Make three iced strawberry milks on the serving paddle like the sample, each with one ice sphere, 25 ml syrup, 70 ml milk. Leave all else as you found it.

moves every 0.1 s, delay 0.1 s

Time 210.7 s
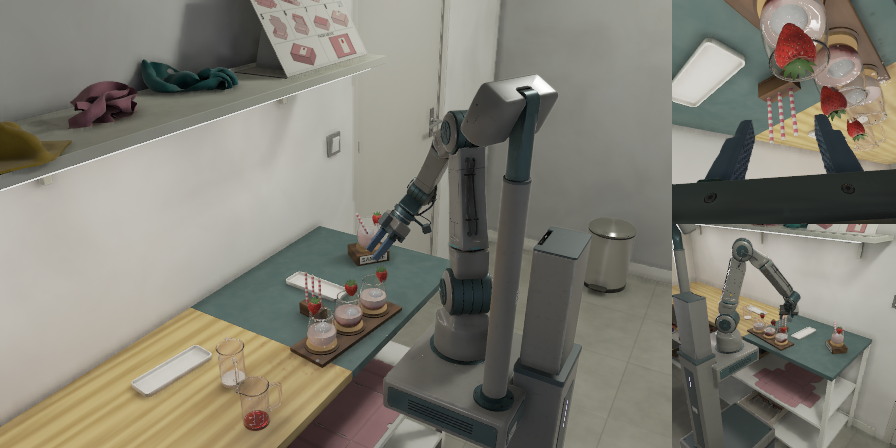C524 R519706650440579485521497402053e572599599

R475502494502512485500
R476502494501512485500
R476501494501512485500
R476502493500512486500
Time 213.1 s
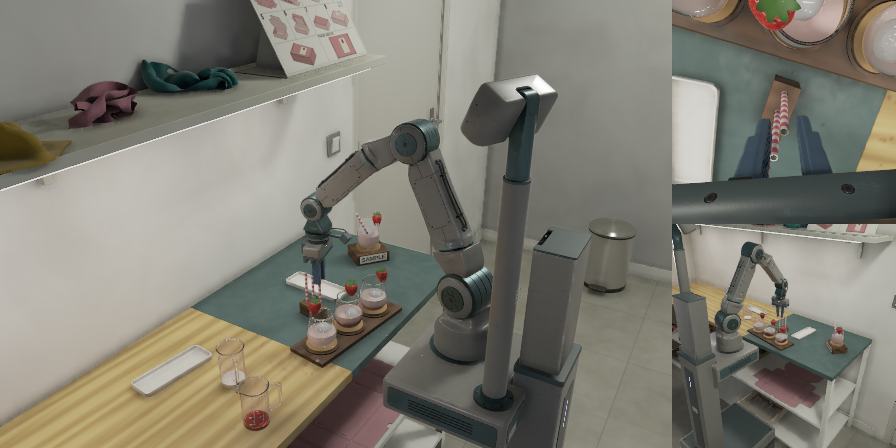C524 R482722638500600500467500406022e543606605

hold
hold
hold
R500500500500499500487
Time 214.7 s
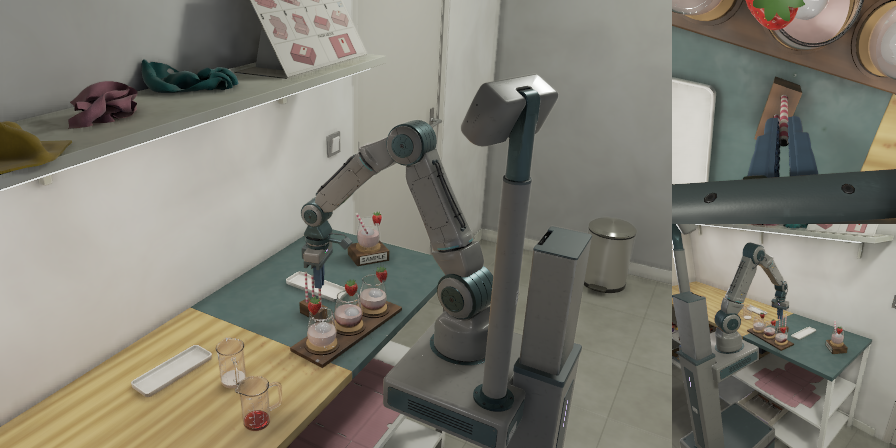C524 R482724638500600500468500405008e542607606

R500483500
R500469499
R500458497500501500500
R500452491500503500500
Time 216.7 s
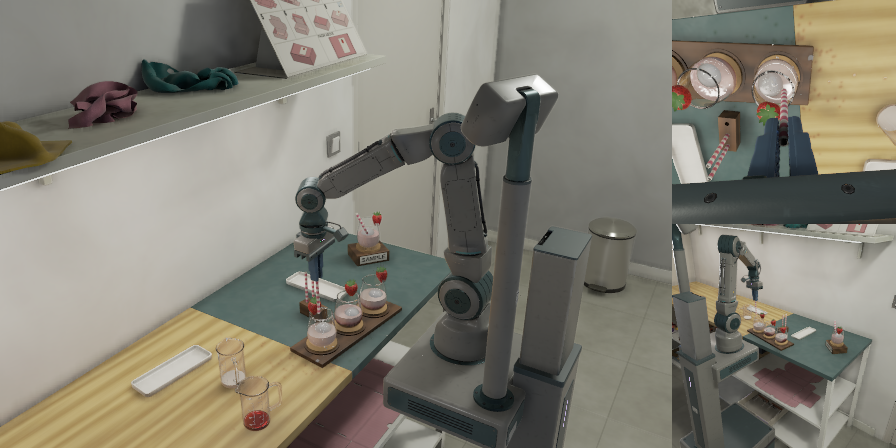C524 R482694595502600505445505417008e561597580

hold
hold
R500499501
R500502501
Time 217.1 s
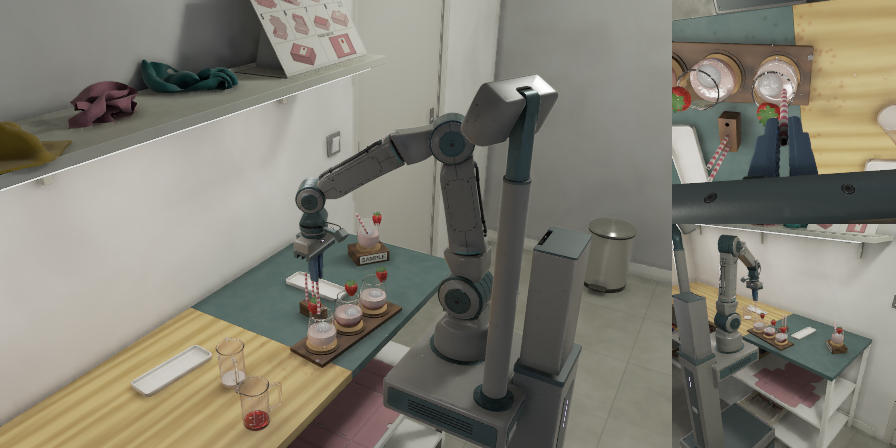C524 R482694595502600505444505417008e561597580

R500509501
R500519500
R499529500
R500535500
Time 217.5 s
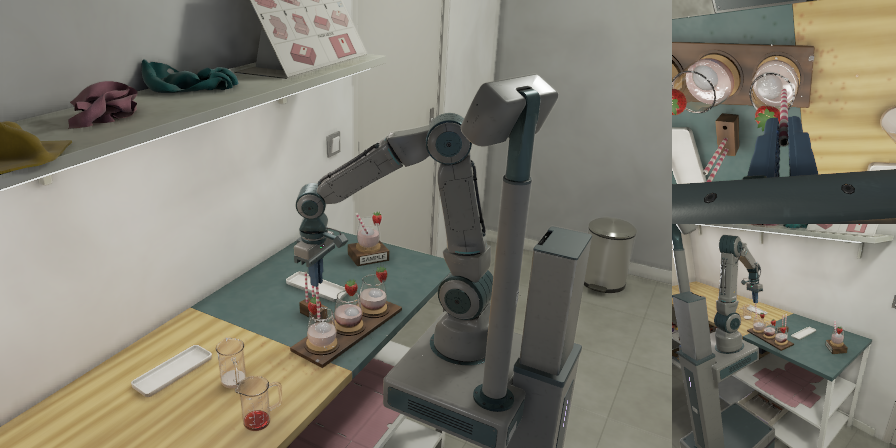C524 R482699595502600505444505417008e559597581

R500532501
R500527501
R500523501
R500522500
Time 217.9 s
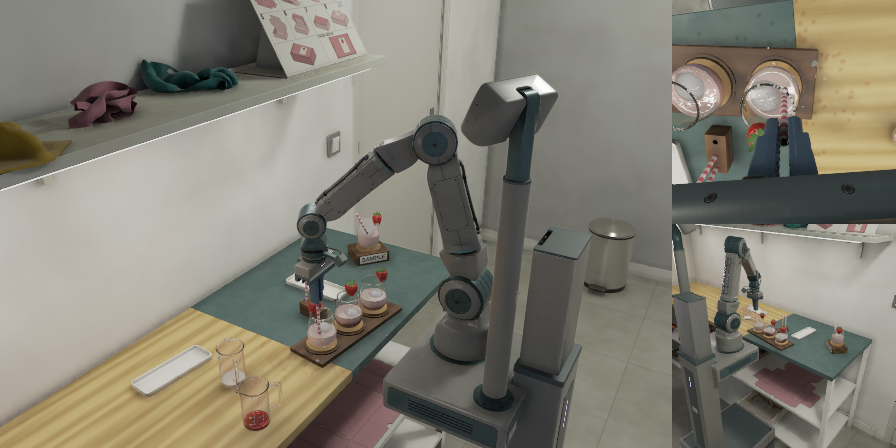C524 R482712595502600505444505417008e552599585

R500519500
R500514500
R500507501
hold
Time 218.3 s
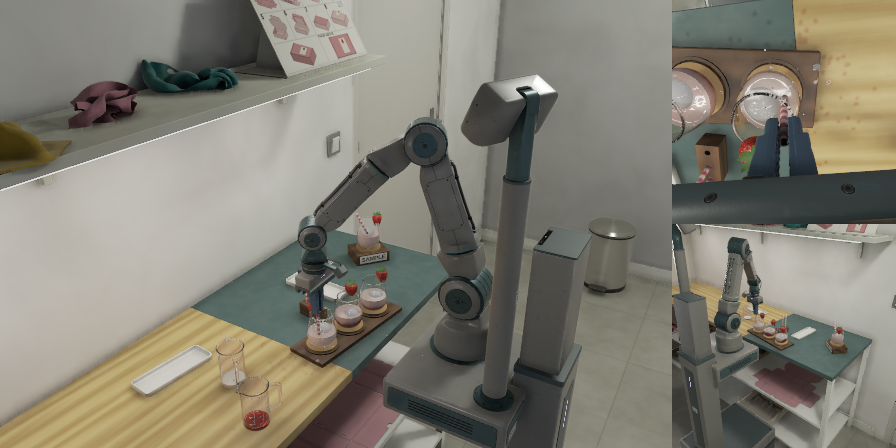C524 R482719595502600505444505417008e547601587

R501501500
hold
hold
R500501500500499500523
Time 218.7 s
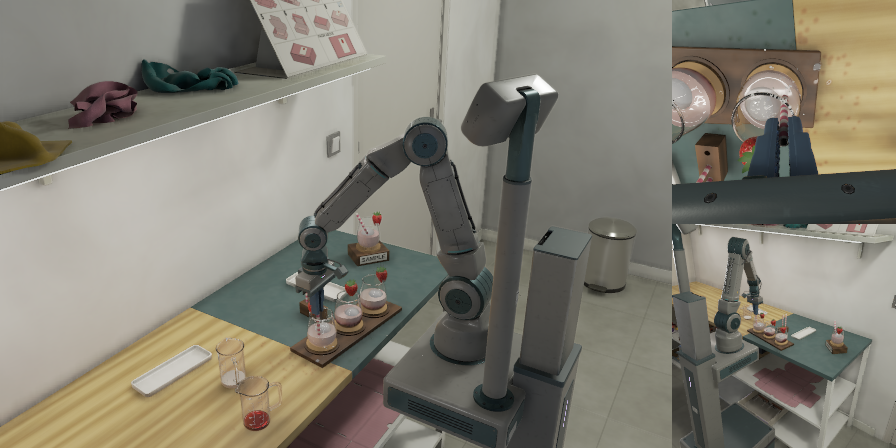C524 R482719595502600505444505417008e547601587

hold
hold
hold
R500499500
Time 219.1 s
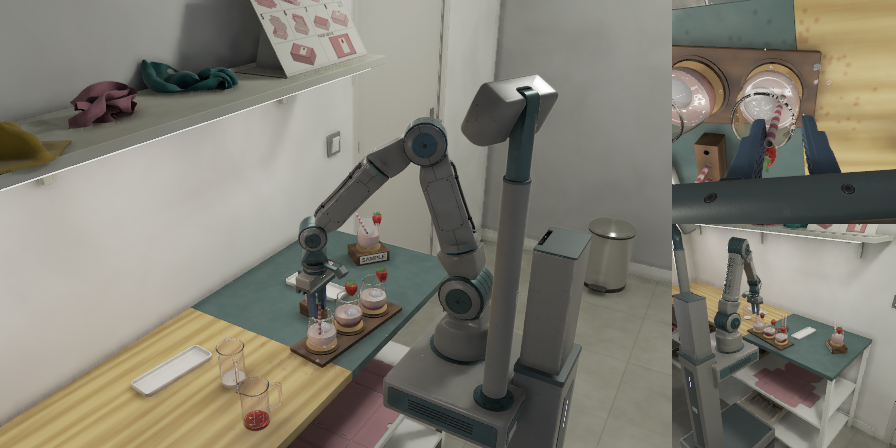C524 R482719595501600505445505417031e547601587

R500493500
R500484500
R499471506
R498461515499501500500
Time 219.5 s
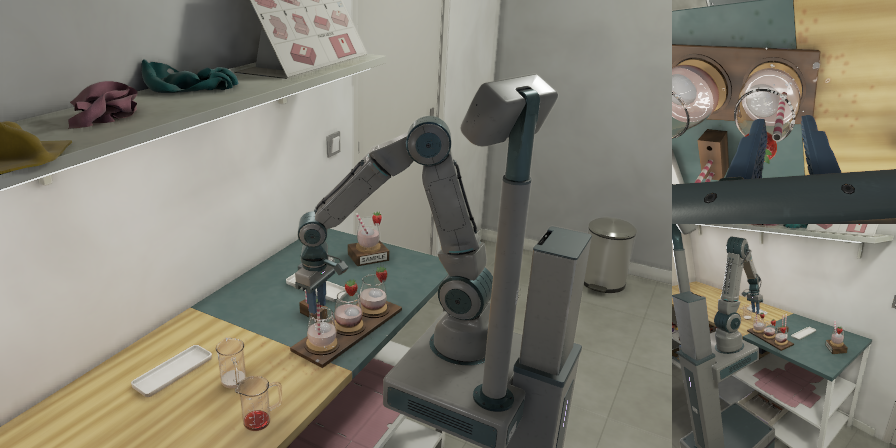C524 R482715595502600505445505417031e549600586

R498460528
R498467539498500500500
R497478547
R496487552498500501500
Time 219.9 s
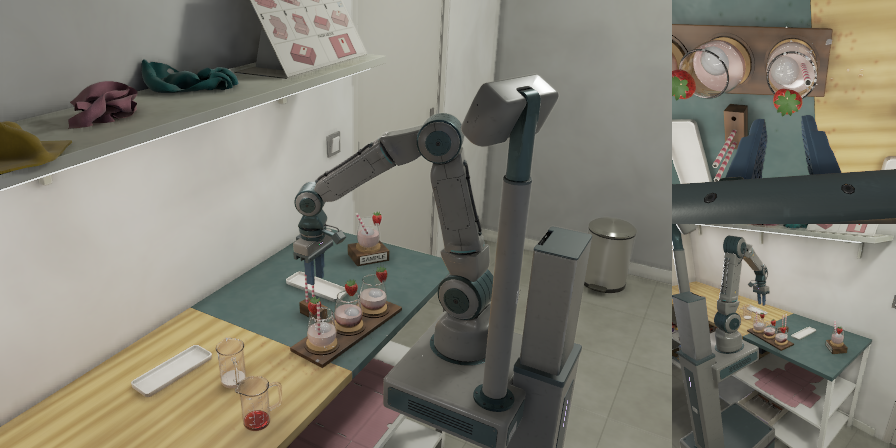C524 R481700608501600503444503417031e555598585

R495500553498500501500
R496511553
R496520549499500500500
R497524543499500501500
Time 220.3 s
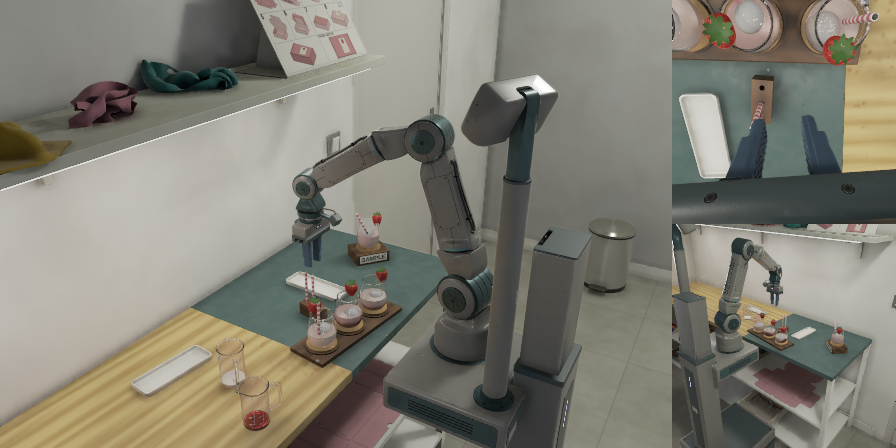C524 R478701630501600500444501417031e550601594

R498521533
R498515522
R499508510
hold
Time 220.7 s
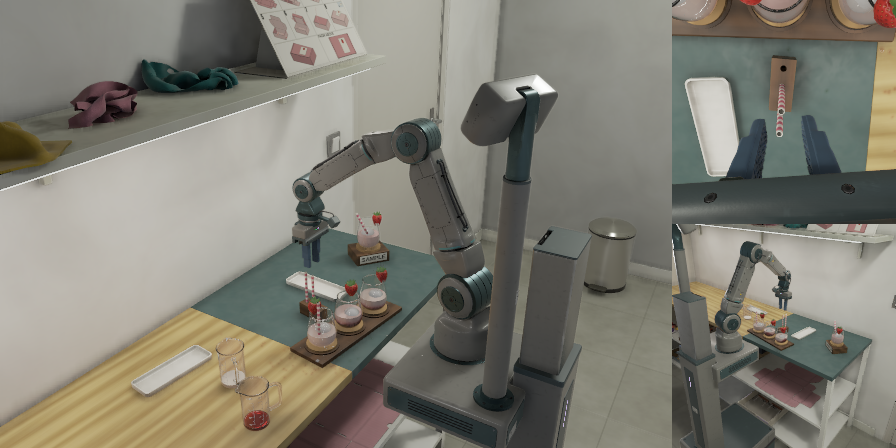C524 R477709642500600499444499417031e544605603

R500500501500500500500
hold
R500500500
hold
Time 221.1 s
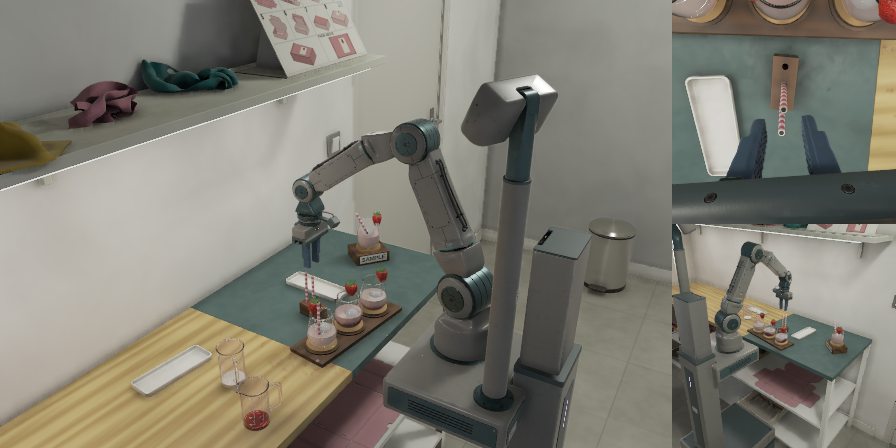C524 R477709643500600499444499417031e544606604

hold
hold
R500508500500500500492
R501516500
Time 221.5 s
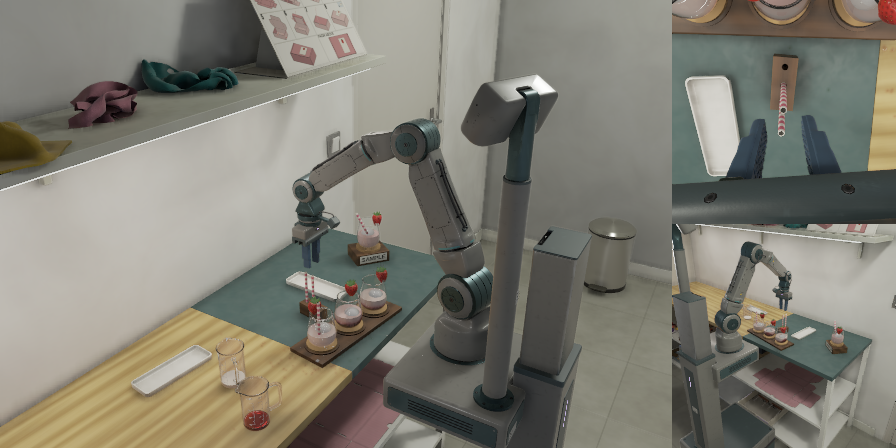C524 R477709643500600499444499417031e544606604

R501527500
R500532500
R500529500
R500521500
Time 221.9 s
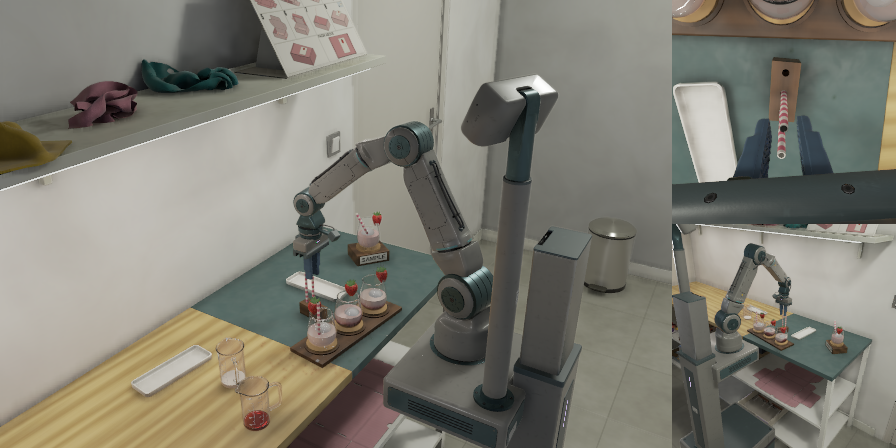C524 R477720642500600499444499417023e540608607

R500510500
R500503500
hold
hold
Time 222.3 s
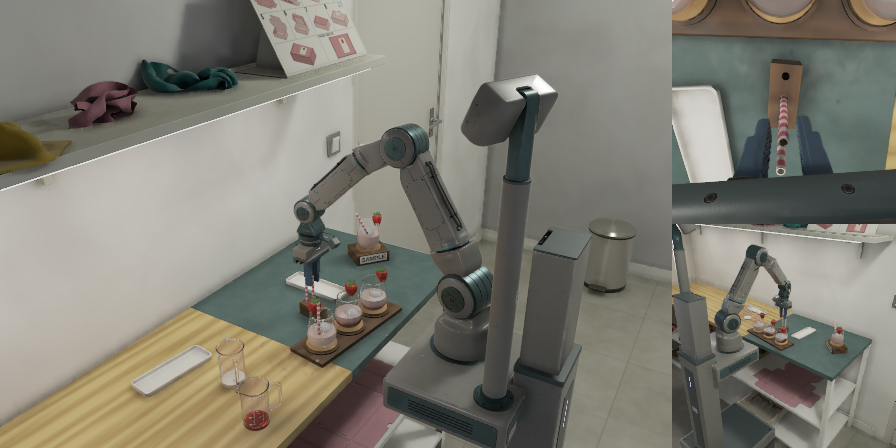C524 R477724642500600499444499417023e538610609

R500500500500500500486
hold
hold
hold
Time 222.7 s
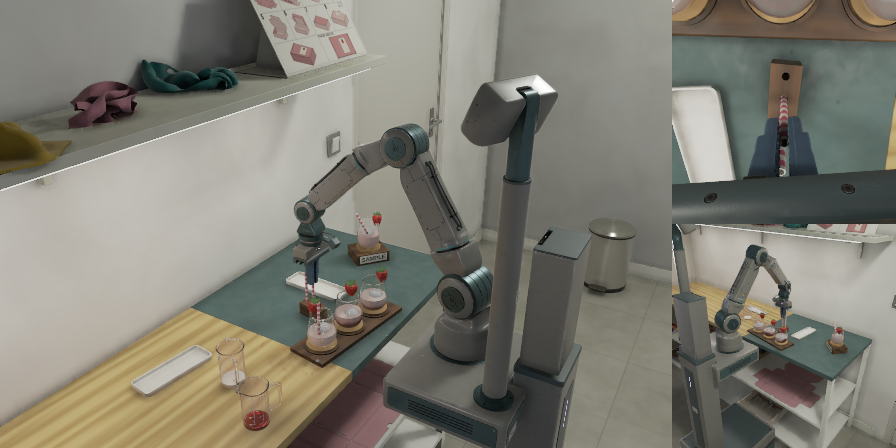C524 R477724642500600499444499417007e538610609

hold
hold
R500491500
R500481500
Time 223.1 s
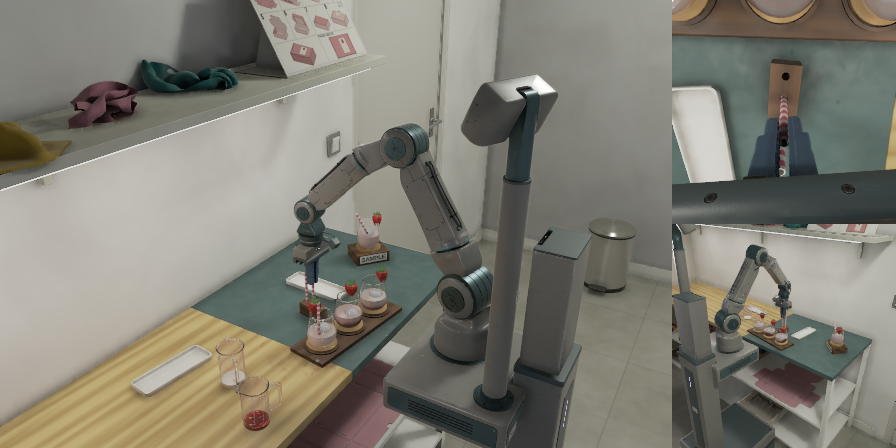C524 R477724642500600499444499417007e538610609

R500467500
R502459499
R513461499501500499500
R526468498
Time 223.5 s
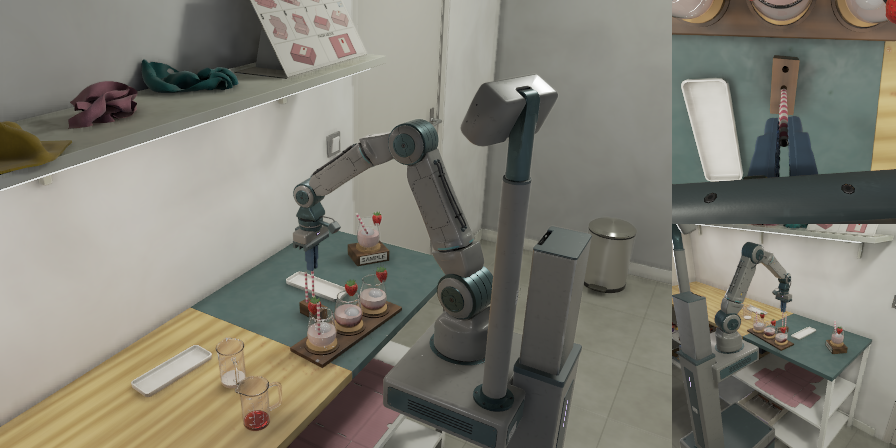C524 R478710642500600500444499417007e543606605

R538473497501501498500
R546474497501501498500
R549475496501500498500
R550477496501500498500
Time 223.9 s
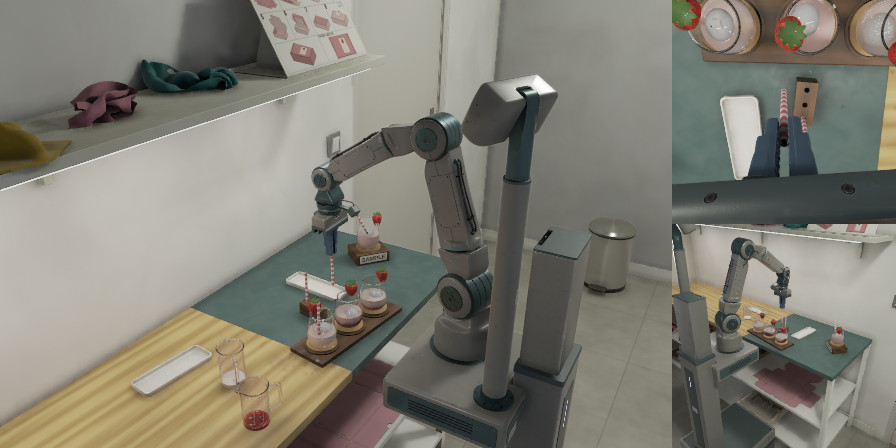C524 R494699642502600502444502417007e555600595

R549481496501500498500
R546487496501500498500
R534497497
R519506499
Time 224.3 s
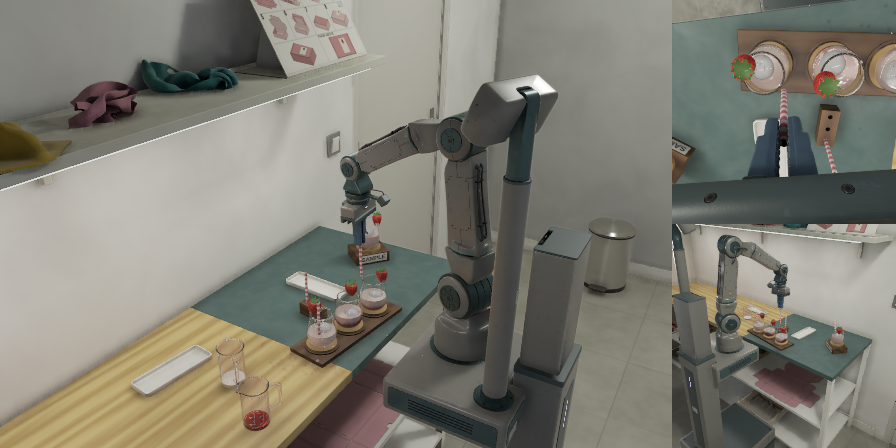C524 R514692641504600503444505417007e567596583

R507508501
hold
hold
hold
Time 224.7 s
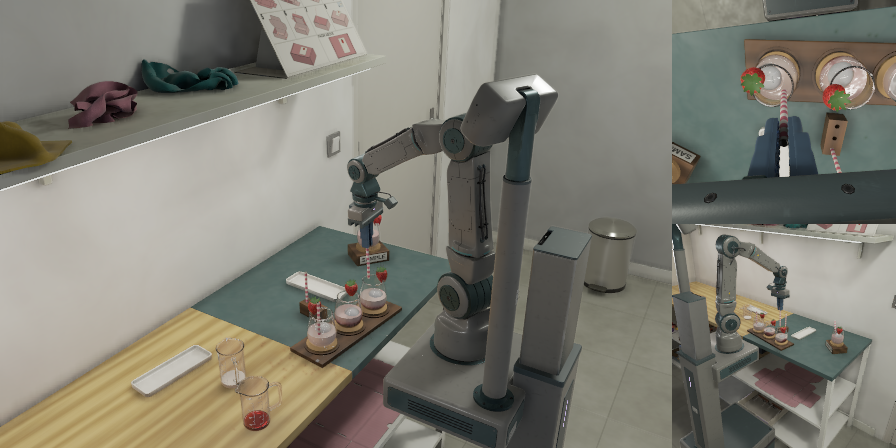C524 R517694641504600503444505417007e569596581

R500507500
R500516500
R500527500
R500534501
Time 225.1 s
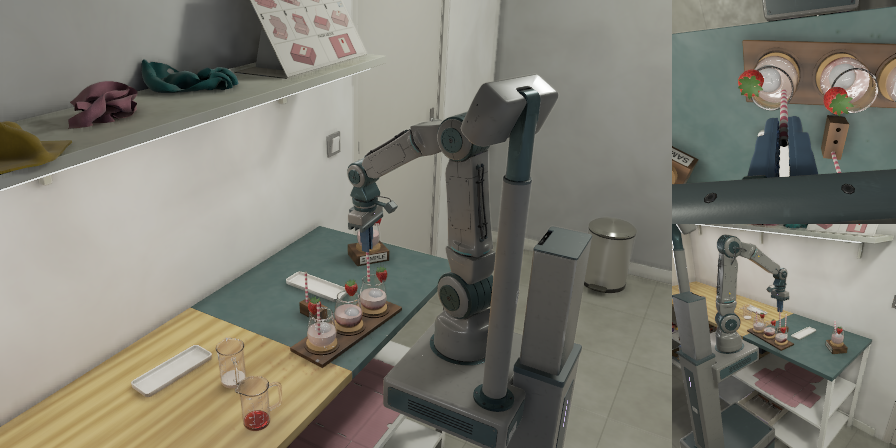C524 R517698641504600503444505417007e568596582

R500533500
R500528500
R500524500
R501522501
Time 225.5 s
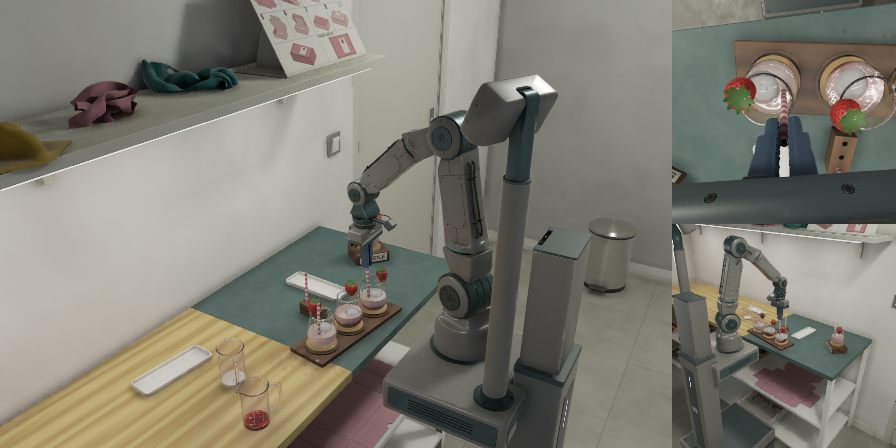C524 R517711641504600503444505417007e564597588

R500519501
R500516500
R500510500
hold
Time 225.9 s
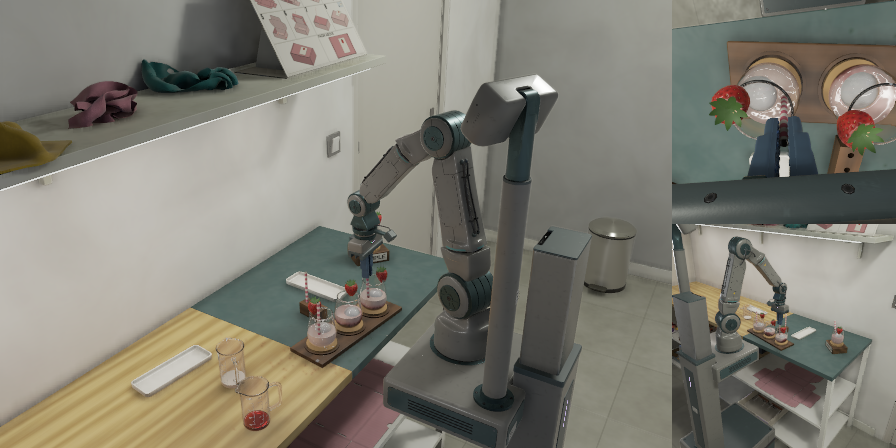C524 R517719641504600503444505417007e560599593

hold
hold
hold
hold
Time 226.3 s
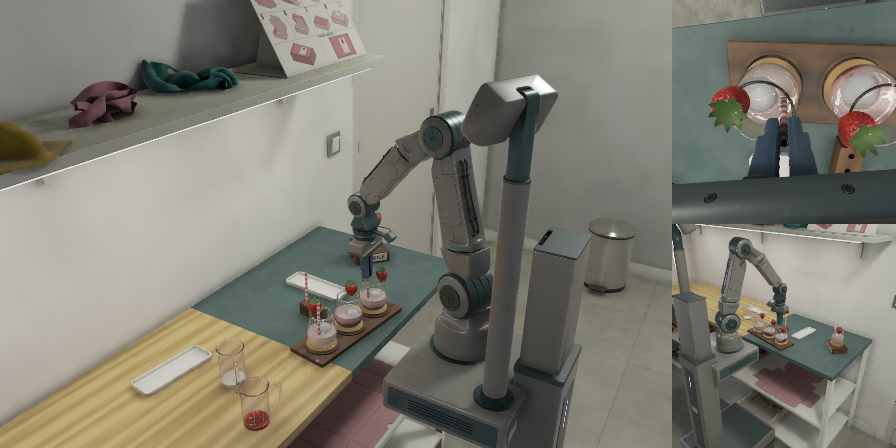C524 R517719641504600503444505417007e560599594

R500501500500500500523
hold
hold
R500499500
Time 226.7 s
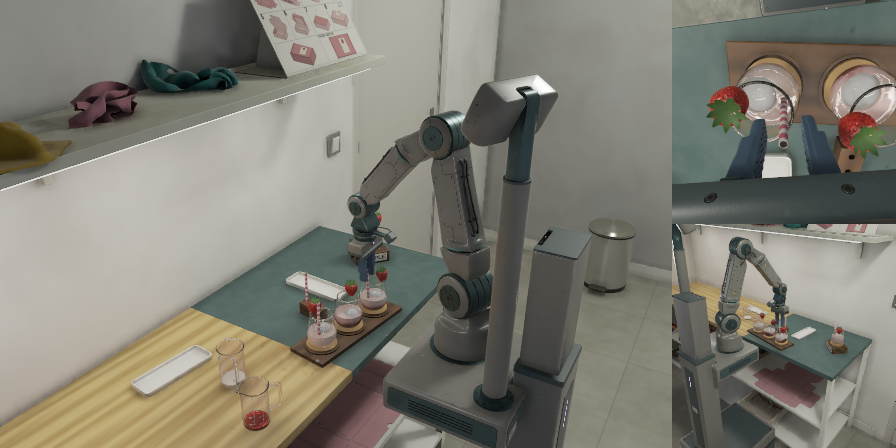C524 R517719641504600503444505417030e559599594

R500495500
R500488500
R499479499
R498471499
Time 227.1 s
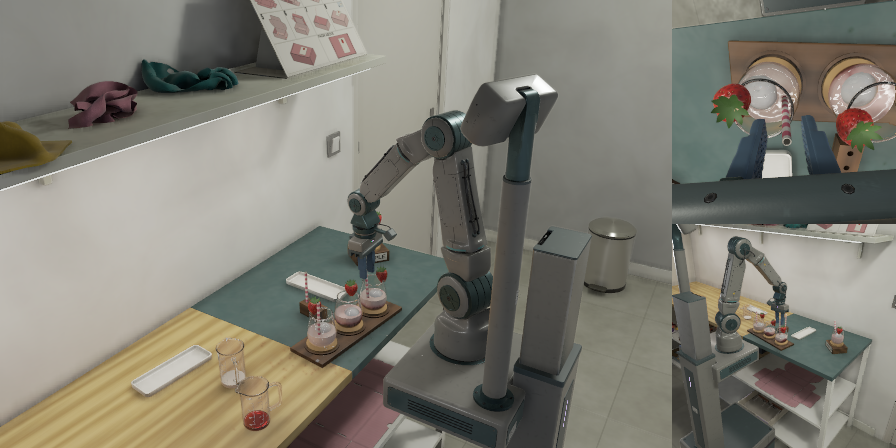C524 R517716641504600503444505417030e560598592

R488473501
R473484504499500501500
R458496507
R451500510499500502500
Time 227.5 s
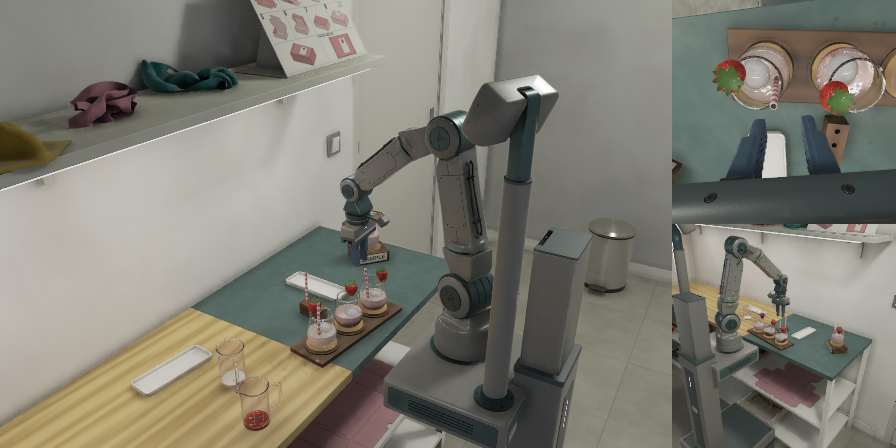C524 R509707642503600503444504417030e562598589

R449501510499500502500
R449501509499500502500
R449502509499500502500e474515526
R451503509499500502500
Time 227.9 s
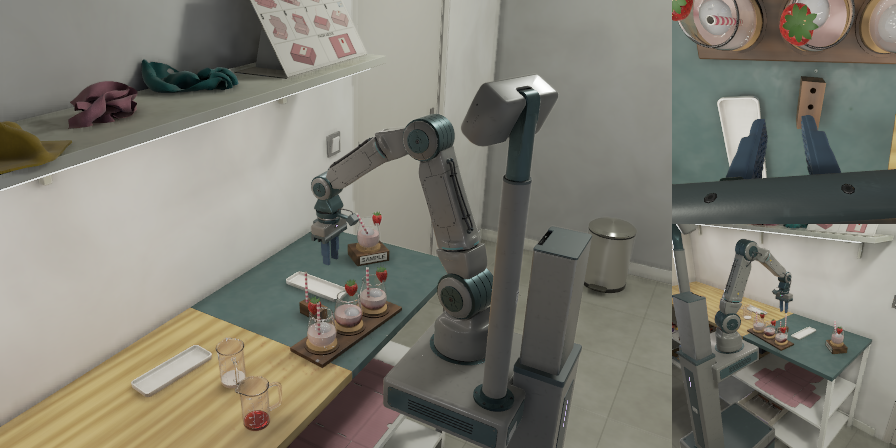C524 R488708645502600501444502417030e551602599

R460503508
R471502505
R484501503500500501500
hold
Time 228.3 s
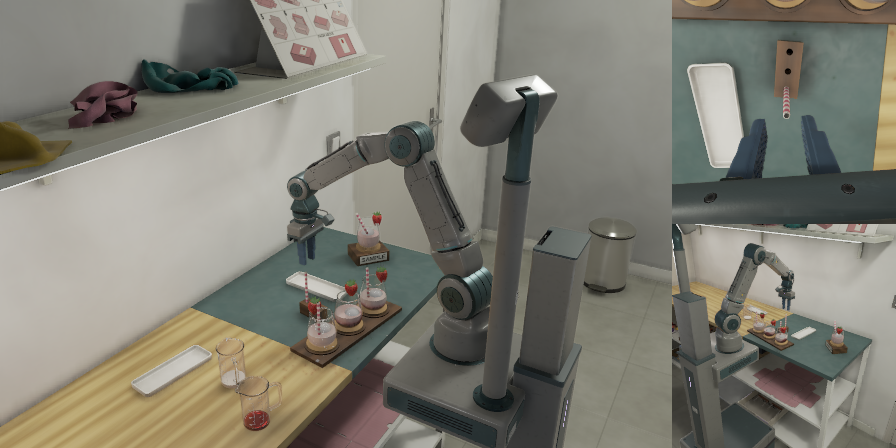C524 R473709647501600500444500417030e541608607

R499500501
hold
hold
R500508500500500500492
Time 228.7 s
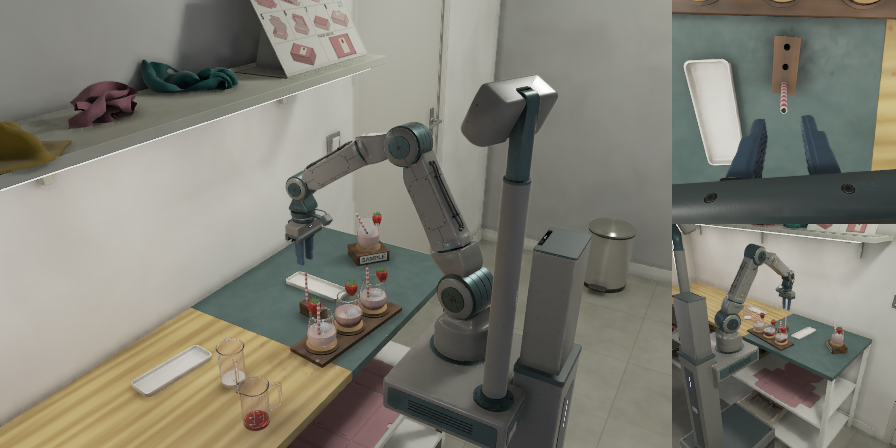C524 R472709647500600500444500417030e540609608

R500516500
R500527500
R500532500
R501529500
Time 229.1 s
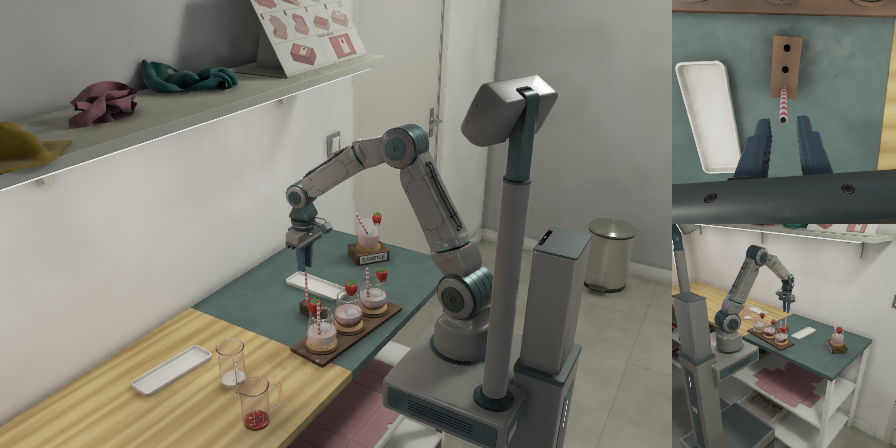C524 R472717647500600500444500417022e538610609

R500521500500499500500
R500511500
R500503500
hold
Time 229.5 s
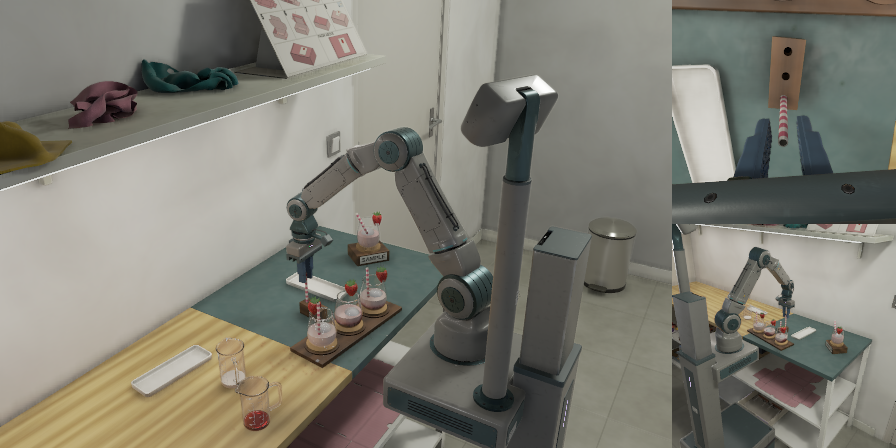C524 R472725647500600500444500417022e535613612

hold
R500500500500500500486
hold
hold
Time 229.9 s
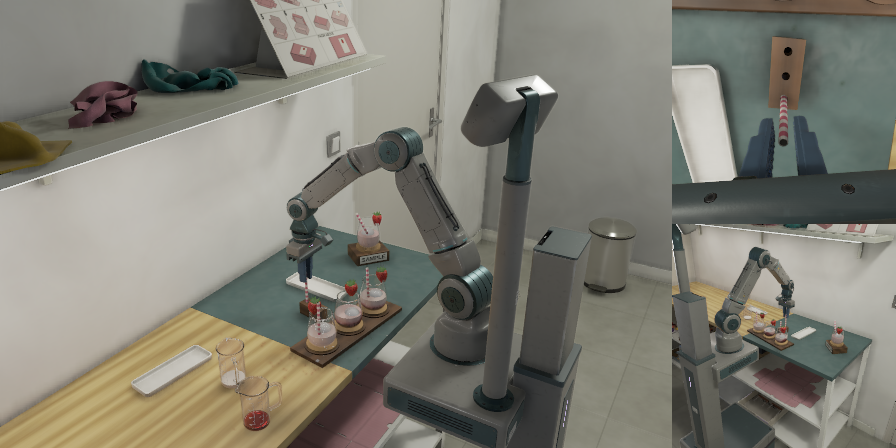C524 R472724647500600500444500417007e535613612

hold
hold
hold
R500492500
